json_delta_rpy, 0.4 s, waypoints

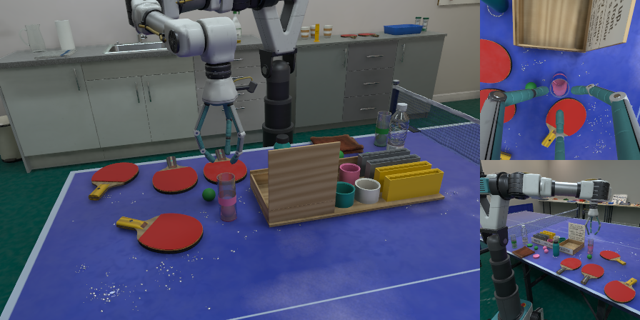R 486 -541 189, 0 0 -100, 71 -71 0, 47, tips 0 -30 200, 26 15 200, -26 15 200. Base. Camera 1212 -918 576, -78 45 -44, 52 85 -4

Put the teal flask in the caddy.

{"arm": {"position": {"x": 0.1, "y": -0.3, "z": 15.1}, "rotation": {"roll": 0.0, "pitch": 0.0, "yaw": 0.2}, "grip": 0.26, "thumb": {"thumb_x": 0.0, "thumb_y": 0.1, "thumb_z": 0.0}, "index": {"index_x": -0.1, "index_y": 0.0, "index_z": 0.1}, "middle": {"middle_x": 0.0, "middle_y": -0.1, "middle_z": 0.1}}, "base": {"forward": 0.0, "left": 0.1, "turn_left": 0.0}}
